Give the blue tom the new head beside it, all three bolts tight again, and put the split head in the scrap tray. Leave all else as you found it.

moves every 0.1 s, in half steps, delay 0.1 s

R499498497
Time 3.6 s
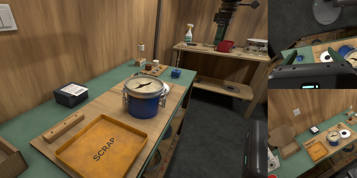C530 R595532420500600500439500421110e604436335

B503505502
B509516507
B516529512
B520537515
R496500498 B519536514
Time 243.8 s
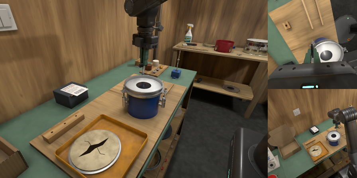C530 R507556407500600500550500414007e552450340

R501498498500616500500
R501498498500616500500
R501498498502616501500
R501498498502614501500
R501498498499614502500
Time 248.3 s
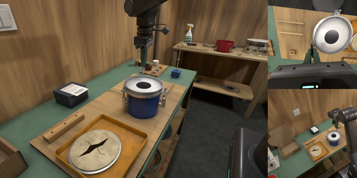C530 R507556407500600500464500407007e552450340

R501498498500590500500
R501498498502604501500
R501498498502604501500
R501498498500588500500
R501498498499568502500
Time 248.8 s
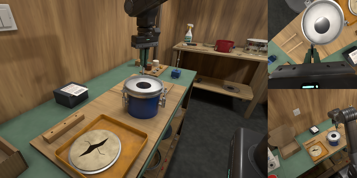C530 R507556406500600500408500461007e552450340

R503498499499550502500
R501498498500538500500
R501498498500528500500
R501498498502520501500
R503498499502512501500
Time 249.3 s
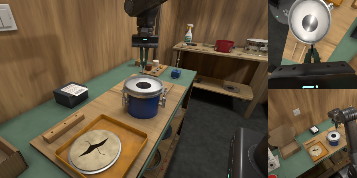C530 R507556407500600500400500508007e552450340

R503498499500506500500
hold
hold
R501498498500498500500
R501498498500490500500
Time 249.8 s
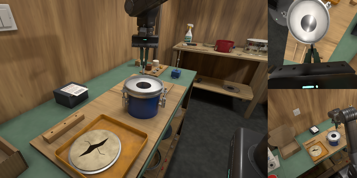C530 R507556407500600500401500510007e552450340

R501498498500484500500
R501496498502482501500
R501482498502488501500
R499468497500490500500
R493476486500464500500
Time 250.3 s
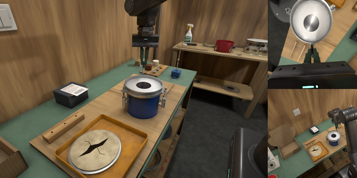C530 R507554407500600500400500497007e553449339

R485492474500432500500
R480496465500410500500
R480498461500396500500
R478498460500392500500
R478498460500392500500
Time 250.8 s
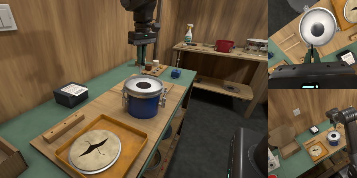C530 R503552400500600500423500436007e552447335

R478498460500392500500
R478498460500390500500
R477498462500390500500
R477498462500392500500
R478498460500392500500
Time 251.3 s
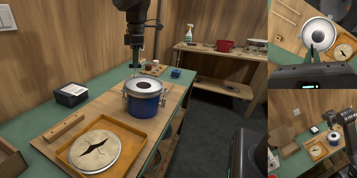C530 R496552388500600500528500404007e551446329

R478498460500390500500
R478498460500390500500
R478498460500392500500
R480498461499392502500
R481498463499396502500
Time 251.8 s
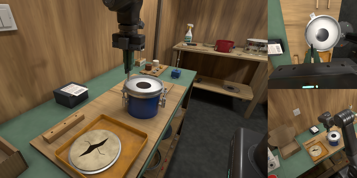C530 R489551377500600500597500476007e549445324

R483500469500414500500
R488504477500436500500
R494504489500466500500
R500500496500490500500
R503498499
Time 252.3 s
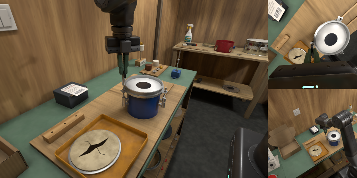C530 R486552371500600500594500535007e548445322

hold
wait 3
R504498500
hold
hold
hold
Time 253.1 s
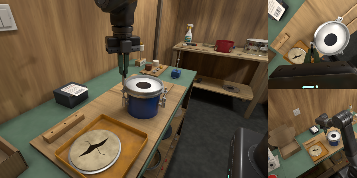C530 R486552371500600500594500535007e548445322

R501504498500498500500
R499510497
R501512498
R503512499
hold
hold
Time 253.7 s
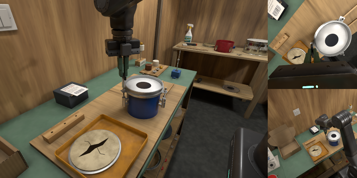C530 R486555371500600500593500536007e547446323

hold
R501500498499548502500
R501500498499596502500
R500498500500612500500
R500498500500614500500
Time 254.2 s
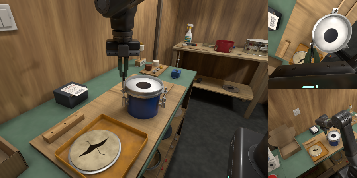C530 R486555371500600500599500490007e547446323

R501498498500616500500
R503498499501616503500
R501498498501614503500
R501498498500614500500
R501498498500614500500
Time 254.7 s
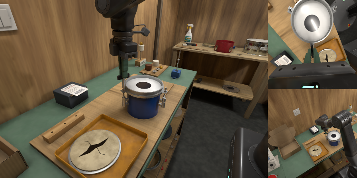C530 R486555371500600500536500407007e547446323

R501498498499614502500
R501498498499616502500
R501498498499616502500
R501498498499614502500
R501498498499614502500
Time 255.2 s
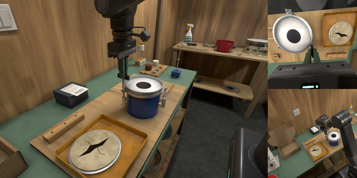C530 R486555371500600500432500426007e547446323

R501498498500614500500
R501498498500616500500
R501498498499616502500
R501498498501614503500
R501498498500614500500
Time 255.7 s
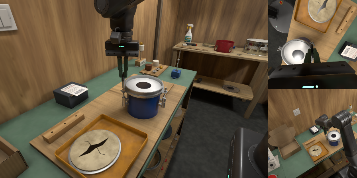C530 R486555371500600500401500517007e547446323

R500498500500614500500
R500498500499614502500
R501498498501616503500
R501498498502616501500
R500498500500606500500
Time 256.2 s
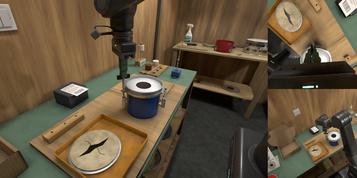C530 R486555371500600500481500598007e546446323

R500492500499566502500
R501486498501516503500
R501486498501464503500
R503492499500424500500
R503498499500402500500
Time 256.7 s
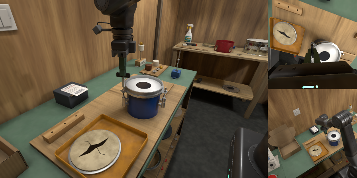C530 R486553371500600500501500600007e547446322

R503500499500392500500
R503498499500390500500
R503498499500388500500
R503498499500388500500
R503498499500388500500
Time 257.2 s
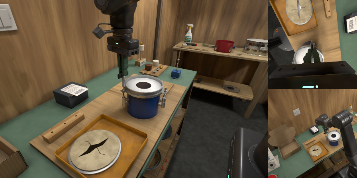C530 R486553371500600500420500560007e548446322

R503498499500386500500
R503498499500386500500
R503498499500388500500
R503498499500388500500
R501500498500388500500
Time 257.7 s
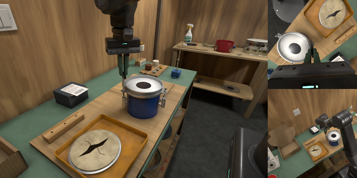C530 R486553371500600500410500457007e548446322

R500500500500388500500
R502498501500388500500
R503498499500386500500
R503498499500386500500
R503498499500388500500
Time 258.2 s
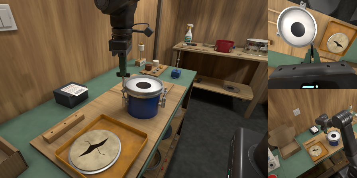C530 R486553371500600500507500400007e548446322

R502498501502388501500
R502498501502388501500
R501498498500388500500
R501500498500390500500
R503502499500412500500
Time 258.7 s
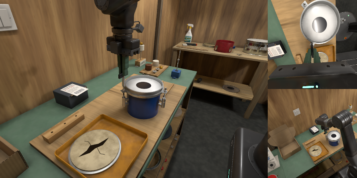C530 R486553371500600500586500450007e548446322

R503502499500438500500
R500506500500468500500
R500510500500490500500
R503508499
hold
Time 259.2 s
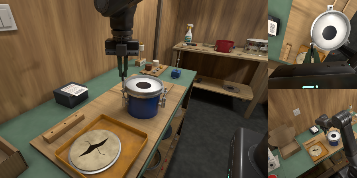C530 R486555371501600500600499497007e547446323

R503498499499500502500
hold
hold
R501498498500550500500
R503498499500598500500
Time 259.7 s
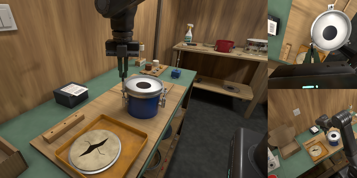C530 R486556371500600500600500492007e547446323

R501498498500614500500
R501498498500616500500
R501498498500616500500
R501498498500616500500
R501498498500616500500
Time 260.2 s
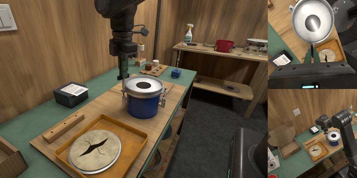C530 R486556371500600500548500412007e547446323

R501498498499614502500
R501498498499614502500
R501498498499616502500
R501498498500616500500
R501498498500616500500
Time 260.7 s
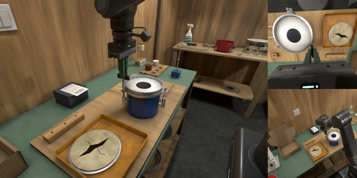C530 R486556371500600500434500425007e547446323

R501498498499616502500
R501498498499616502500
R501498498499616502500
R501498498500616500500
R501498498500616500500
